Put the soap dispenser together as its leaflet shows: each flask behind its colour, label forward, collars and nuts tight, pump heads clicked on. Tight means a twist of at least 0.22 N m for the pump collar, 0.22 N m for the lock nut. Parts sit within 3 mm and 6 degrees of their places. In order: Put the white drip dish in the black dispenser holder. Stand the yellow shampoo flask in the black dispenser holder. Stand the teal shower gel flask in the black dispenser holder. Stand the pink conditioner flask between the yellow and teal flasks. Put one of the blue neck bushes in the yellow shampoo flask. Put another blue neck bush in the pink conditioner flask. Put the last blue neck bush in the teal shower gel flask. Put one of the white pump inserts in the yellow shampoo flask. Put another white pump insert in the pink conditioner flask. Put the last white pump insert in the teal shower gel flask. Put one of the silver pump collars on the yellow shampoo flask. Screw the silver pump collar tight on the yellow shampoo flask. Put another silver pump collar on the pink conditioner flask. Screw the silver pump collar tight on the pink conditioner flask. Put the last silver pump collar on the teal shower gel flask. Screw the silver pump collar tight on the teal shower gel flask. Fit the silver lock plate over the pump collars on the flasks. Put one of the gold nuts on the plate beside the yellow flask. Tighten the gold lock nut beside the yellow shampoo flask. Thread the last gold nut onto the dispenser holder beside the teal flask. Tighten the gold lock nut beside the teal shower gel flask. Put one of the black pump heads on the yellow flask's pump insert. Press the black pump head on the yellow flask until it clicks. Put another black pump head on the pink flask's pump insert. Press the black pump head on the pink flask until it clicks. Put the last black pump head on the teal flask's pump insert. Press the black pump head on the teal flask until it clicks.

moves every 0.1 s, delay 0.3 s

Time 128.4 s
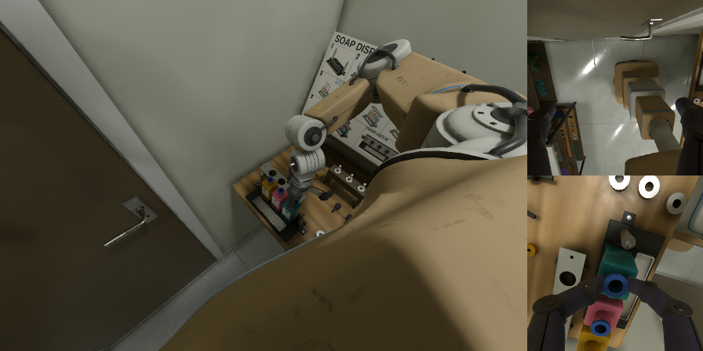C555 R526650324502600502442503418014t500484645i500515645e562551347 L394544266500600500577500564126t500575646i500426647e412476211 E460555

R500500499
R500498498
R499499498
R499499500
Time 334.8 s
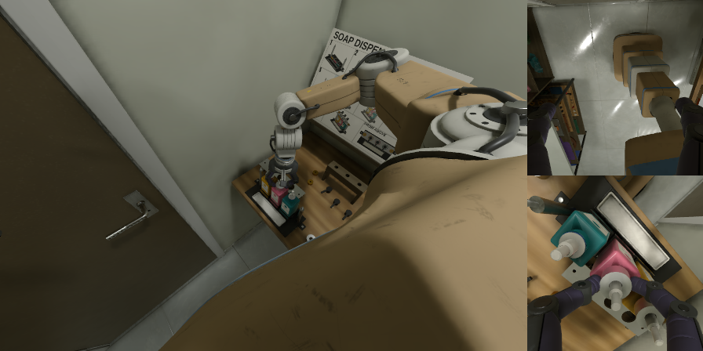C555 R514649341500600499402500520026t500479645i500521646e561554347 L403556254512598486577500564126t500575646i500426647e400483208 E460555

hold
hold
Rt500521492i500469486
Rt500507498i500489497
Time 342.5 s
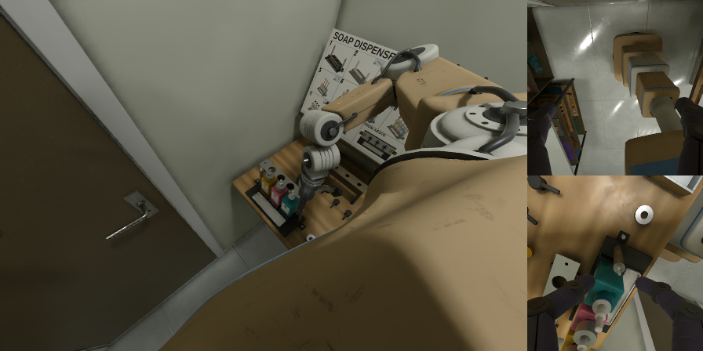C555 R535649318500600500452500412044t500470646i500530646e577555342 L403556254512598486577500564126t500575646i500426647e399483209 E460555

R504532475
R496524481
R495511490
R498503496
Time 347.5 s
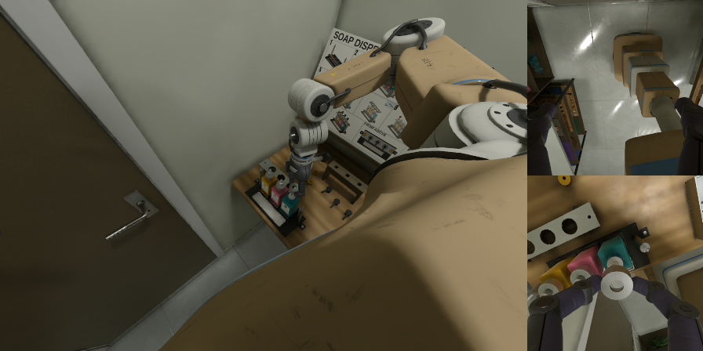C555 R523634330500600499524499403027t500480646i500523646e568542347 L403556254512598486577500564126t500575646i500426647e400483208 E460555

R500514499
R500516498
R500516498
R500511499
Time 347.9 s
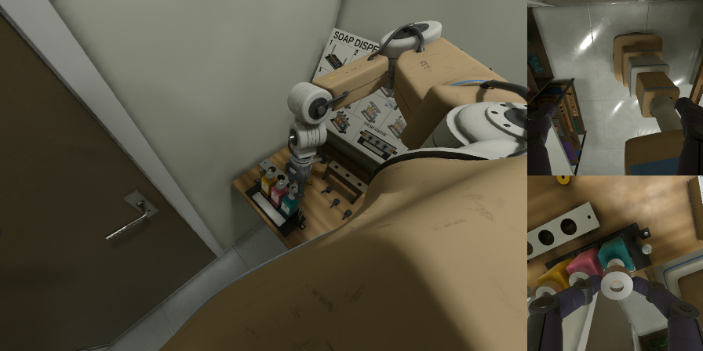C555 R523638330500600499524499403027t500480646i500523646e567545347 L403556254512598486577500564126t500575646i500426647e400483208 E460555

hold
hold
hold
R500500498
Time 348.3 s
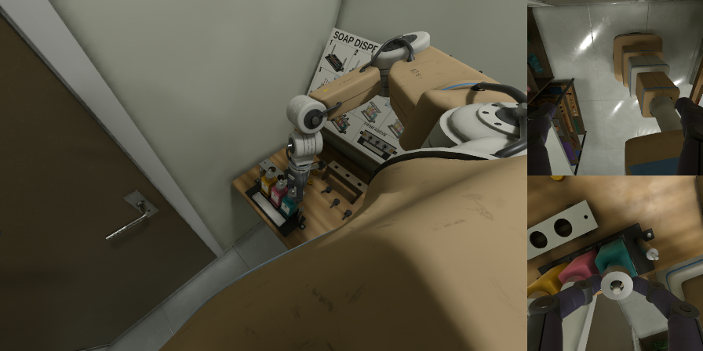C555 R523644330500600499524499403027t500480646i500523646e567548347 L403556254512598486577500564126t500575646i500426647e400483208 E460555

R500502498
R500504498
R500504498
R500504498
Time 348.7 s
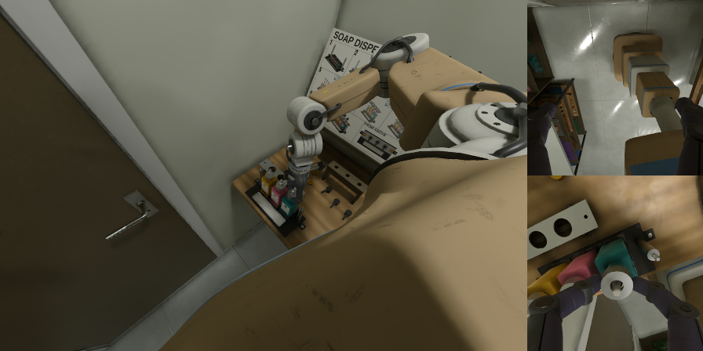C555 R523645330500600499524499403027t500480646i500523646e567548347 L403556254512598486577500564126t500575646i500426647e400483208 E460555

R500504498
R500502499
R500500499
hold
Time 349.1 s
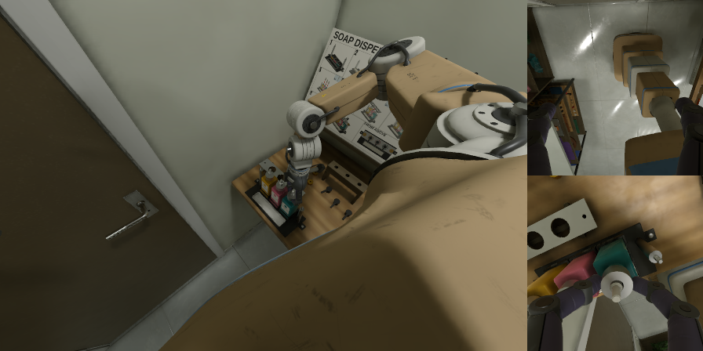C555 R523647330500600499524499403027t500480646i500523646e566550347 L403556254512598486577500564126t500575646i500426647e400483208 E460555

hold
R501500498500525500500
R501500498500550500500
R501500499500559500500e501502499
R501500499500559500500
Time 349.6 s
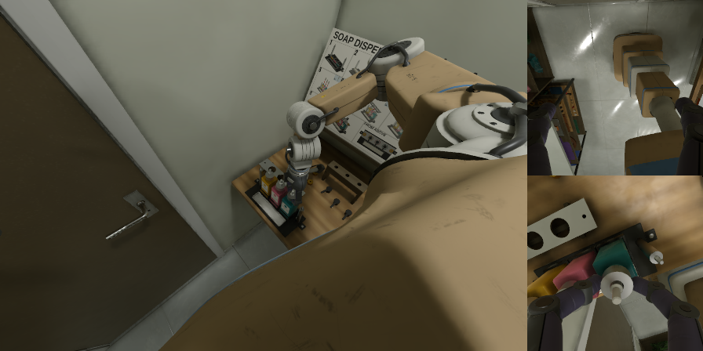C555 R523648330500600499520499402027t500480646i500523646e566550347 L403556254512598486577500564126t500575646i500426647e400483209 E460555

R501500498500560500500
R501500498500561500500
R501500498500561500500e500501500
R500500498500560500500
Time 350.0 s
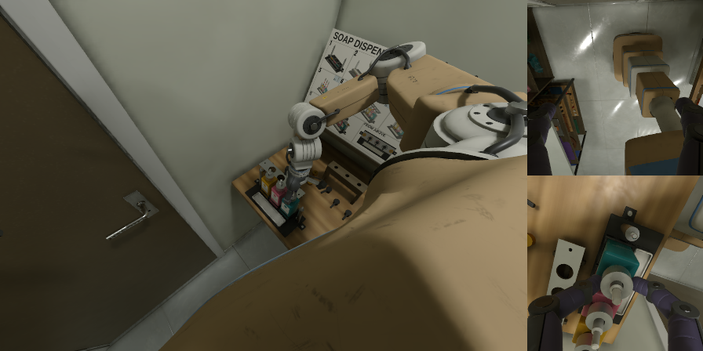C555 R524648330499600500438499422027t500480646i500523646e567551346 L403556254512598486577500564126t500575646i500426647e400483209 E460555

R500500498500560500500
R500499498500555500500
R500499498500535500500
hold
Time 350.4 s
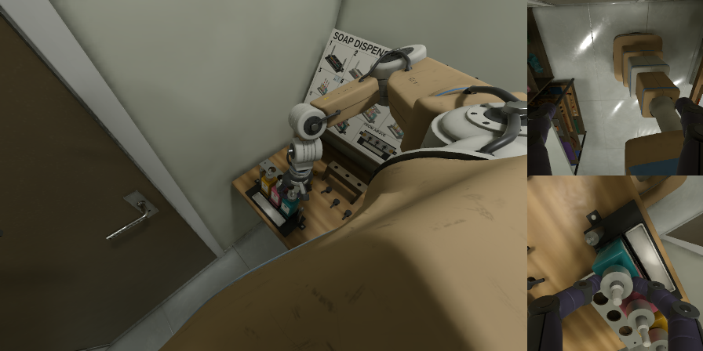C555 R524648330499600500401499511027t500479646i500523646e568553346 L403556254512598486577500564126t500575646i500426647e400483209 E460555

hold
hold
Rt500506498i500489497
R500500499500494500500t500499500i500499500
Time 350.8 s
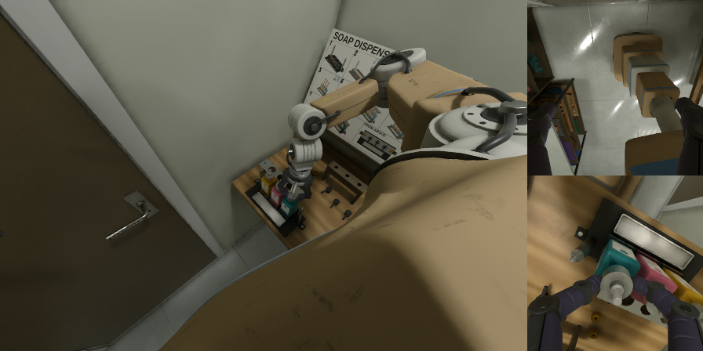C555 R524648330500600500409499541027t500479646i500523646e569554345 L403556254512598486577500564126t500575646i500426647e400483209 E460555

R500499499500474500500t500498500i500502500
R500499499500453500500t500497500i500504500
R499499499500443500500i500503500e496494503
R499498499500440500500
R499498498501441500500i500499500
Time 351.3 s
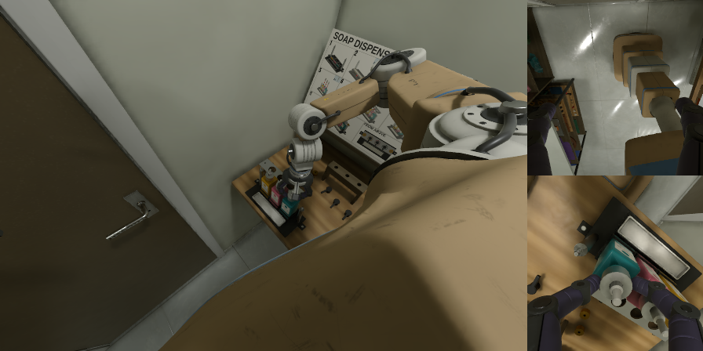C555 R524648330500600500401500516032t500477646i500525646e569554345 L403556254512598486577500564126t500575646i500426647e400483209 E460555

R500498498501442500500
R500498499500441500500
R500498499500442500500
R500498499500441500500e494495502
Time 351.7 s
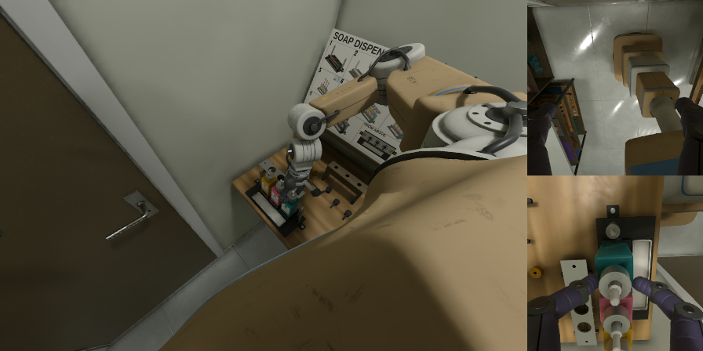C555 R524648329499600500426500433035t500475646i500526646e568552346 L403556254512598486577500564126t500575646i500426647e400483208 E460555

R500498499500445499500t500498500
R499498499501465500500
R500499498500488500500i500501500
R501499498500498500500
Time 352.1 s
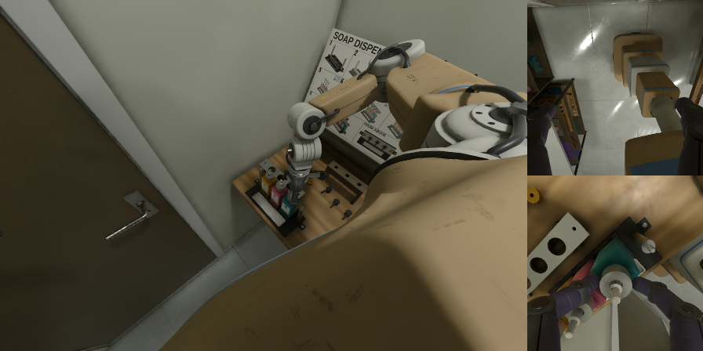C555 R524648330500600499513499401034t500475646i500526646e566550347 L403556254512598486577500564126t500575646i500426647e400483208 E460555

hold
Rt500504500i500496500
hold
Rt500504500
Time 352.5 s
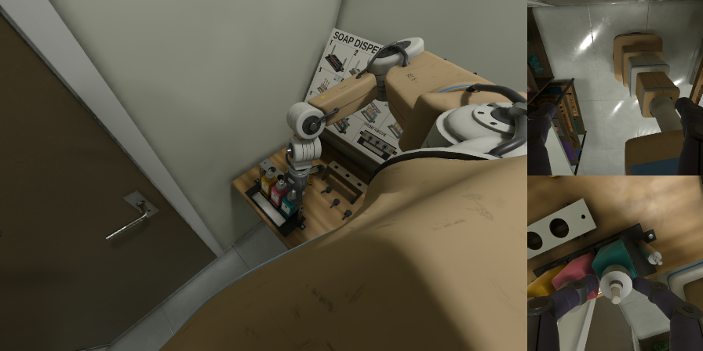C555 R524648330500600499524499403037t500473646i500526646e566550347 L403556254512598486577500564126t500575646i500426647e400483208 E460555

Rt500504500i500501500
Rt500503499i500494499
Rt500507497i500487496
R500499498500504500500t500511496i500481494
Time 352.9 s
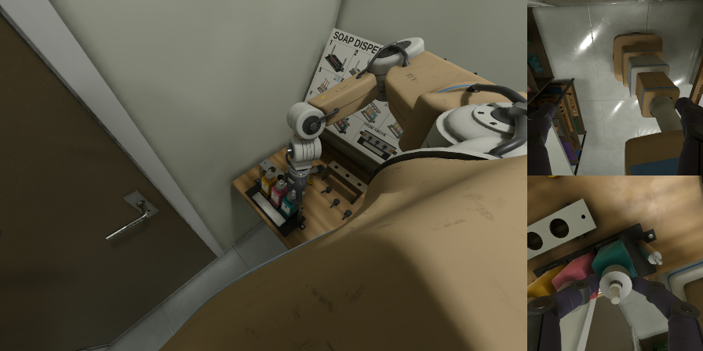C555 R524648330500600499524499403031t500477646i500524646e566550347 L403556254512598486577500564126t500575646i500426647e400483208 E460555

R500499498500525500500
R500498498501547500500t500512496
R500498499501557499500
R501499499500559499500e498501500
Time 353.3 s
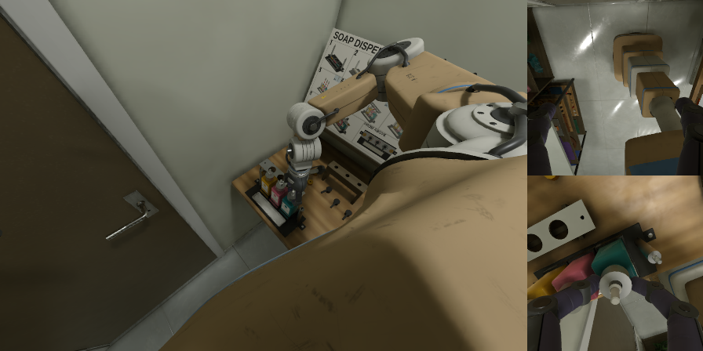C555 R524648330500600499508499400028t500478645i500522646e566551346 L403556254512598486577500564126t500575646i500426647e400483208 E460555

R500499498500559500500
R500498498500560500500
R500498499500559500500
R500499499501558500500
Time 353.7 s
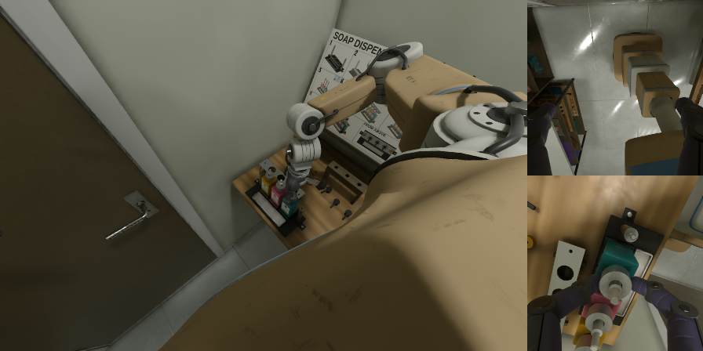C555 R524648330500600500429500430028t500478645i500522646e567552346 L403556254512598486577500564126t500575646i500426647e399483208 E460555

R500499498501559500500e499502500
R500498498500555500500
R500498499500534500500
R500499499500512500500
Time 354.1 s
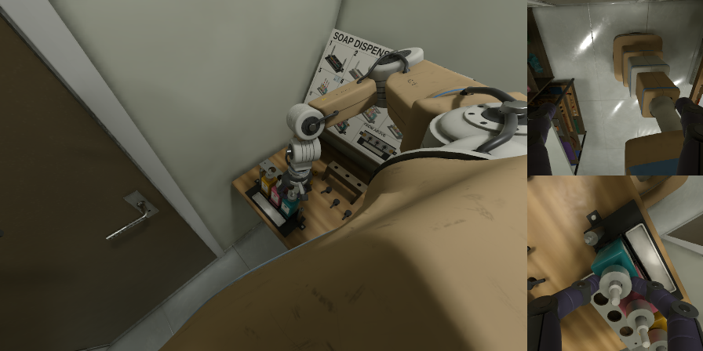C555 R524649330500600500400500501028t500478645i500522646e567554345 L403556254512598486577500564126t500575646i500426647e399483208 E460555

hold
hold
R500498498500499500500t500509497i500487496
R500498498500494500500t500503499i500496499
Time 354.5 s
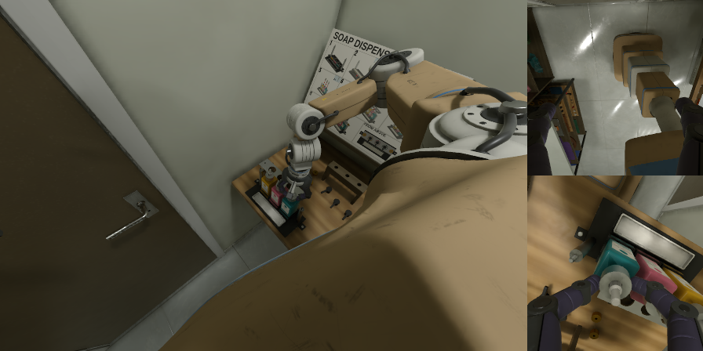C555 R524648330500600500409500542028t500478645i500522646e568554345 L403556254512598486577500564126t500575646i500426647e400483208 E460555

R500498499500474500500t500499500i500501500
R500498499500453500500t500497500i500503500e496495502
R500498498500443500500
R500498498500441500500
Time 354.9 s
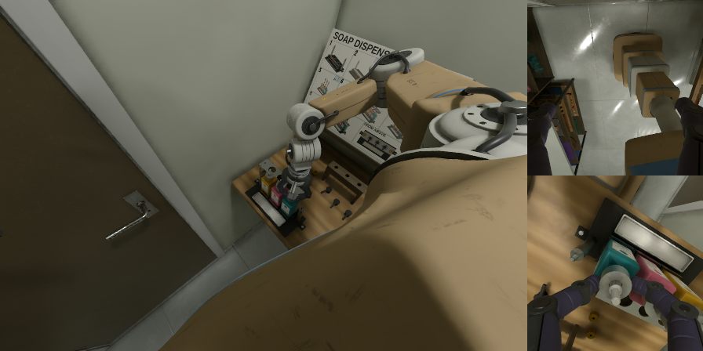C555 R524648330500600500406500533029t500477645i500523646e568554345 L403556254512598486577500564126t500575646i500426647e400483208 E460555

R500499498500440500500
R500499499500441500500
R500498499500440500500e497496502
R500498498500440501500
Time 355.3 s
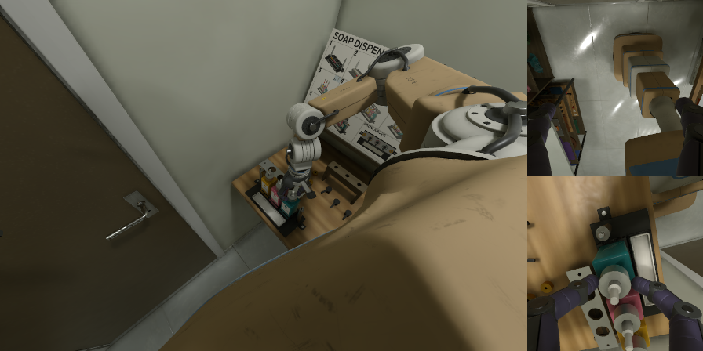C555 R524648329500600500418500442034t500475646i500525646e567552346 L403556254512598486577500564126t500575646i500426647e400483208 E460555

R500498498500441501500t500499500i500501500
R501498499501446500500
R501498499501467500500
R500499498500488500500
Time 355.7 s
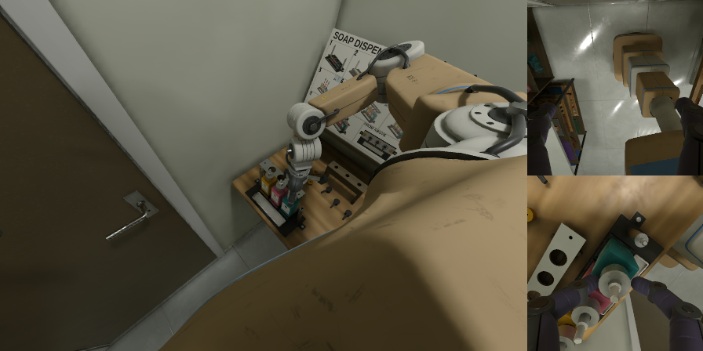C555 R524648329500600499484499401034t500475645i500525646e567551346 L403556254512598486577500564126t500575646i500426647e400483208 E460555

R500499498t500499500
hold
Rt500504500i500496500
hold
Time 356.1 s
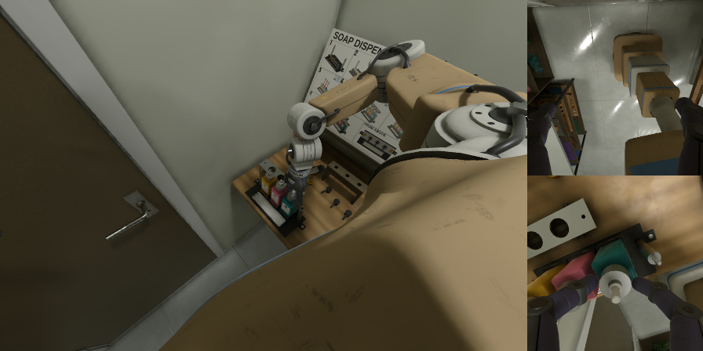C555 R524648329500600500524500403036t500474646i500526646e567551346 L403556254512598486577500564126t500575646i500426647e400483208 E460555

hold
Rt500499500i500496500
Rt500503499i500495499
Rt500508498i500488497
R500498499500504500500t500513496i500484494e495496501
R500498499500524500500
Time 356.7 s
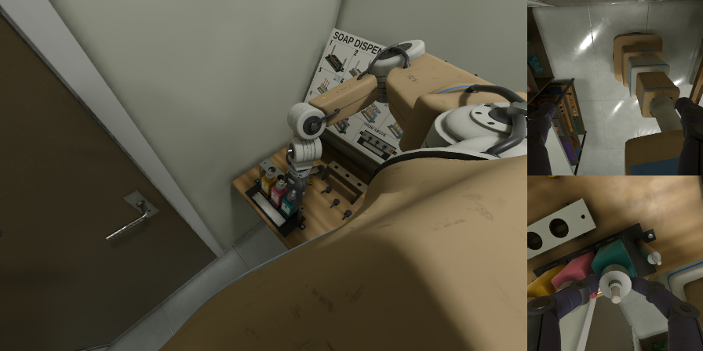C555 R524648329500600500524500403031t500476646i500523646e567551346 L403556254512598486577500564126t500575646i500426647e400483208 E460555

R500499499501547500500t500512496i500483494
R501499499501558499500
R500498499500560500500
R500499498500559500500
